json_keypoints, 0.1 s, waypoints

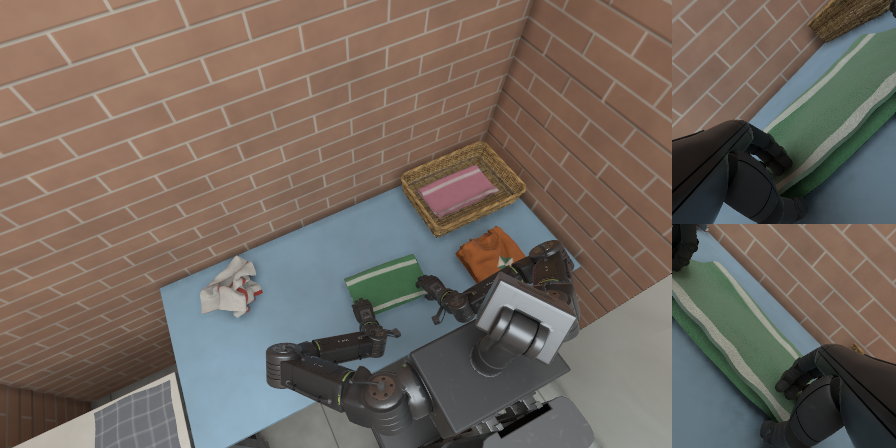R 371 -118 18, 28 4 -96, 95 12 28, 31, tips 12 17 104, 18 61 105, 3 61 105, -10 62 102, -23 62 92. L 393 96 19, 27 -6 -96, -94 19 -28, 31, tips 12 -17 104, 17 -61 105, 4 -61 105, -11 -61 103, -23 -63 92. Base. Camera -3 291 1328, 50 -16 -85, -42 -90 -7
{"right": {"points": [338.4, -123.0, 133.7, 347.2, -121.1, 11.4, 395.7, -114.9, 25.5], "thumb": [12.4, 17.4, 104.2], "index": [17.6, 60.7, 105.4], "middle": [3.5, 61.3, 105.0], "ring": [-10.4, 61.6, 102.0], "little": [-23.0, 61.6, 91.6]}, "left": {"points": [360.3, 103.0, 133.9, 369.1, 101.2, 11.5, 417.3, 91.3, 25.9], "thumb": [12.4, -17.1, 104.4], "index": [17.4, -60.9, 105.2], "middle": [3.5, -61.1, 105.1], "ring": [-10.7, -61.0, 102.5], "little": [-22.8, -62.8, 91.8]}, "base": [0.0, 0.0, 0.000]}

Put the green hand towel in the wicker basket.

{"right": {"points": [333.0, -123.3, 129.2, 357.7, -119.8, 10.0, 396.2, -114.8, 25.5], "thumb": [12.4, 21.9, 104.2], "index": [17.6, 53.7, 105.4], "middle": [3.5, 55.2, 105.1], "ring": [-10.4, 54.9, 102.0], "little": [-23.1, 55.0, 91.6]}, "left": {"points": [354.9, 104.0, 130.0, 379.6, 98.9, 10.9, 416.9, 91.3, 26.0], "thumb": [12.4, -22.1, 104.4], "index": [17.4, -54.4, 105.3], "middle": [3.5, -54.6, 105.2], "ring": [-10.7, -53.0, 102.5], "little": [-22.9, -56.5, 91.8]}, "base": [0.2, 0.0, 0.000]}
